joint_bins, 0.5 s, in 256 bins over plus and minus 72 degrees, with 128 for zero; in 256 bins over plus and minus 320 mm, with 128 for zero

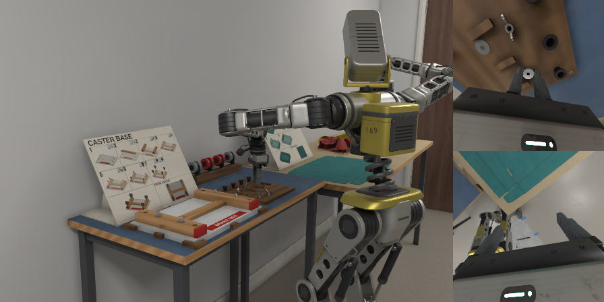R joints 23 110 0 114 -63 103 -157, 292 -408 318, 0 0 -100, 0 -100 0, 110. L joints 79 42 -98 101 79 -77 134, 434 171 26, 0 0 -100, 95 -30 0, 21. Torso joints 398. Base. Camera -991 1247 506, 82 -53 -19, -54 -84 0

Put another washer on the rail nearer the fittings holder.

128 128 128 128 128 128 128 255 137 151 135 145 137 117 120 0 128 128 128 128
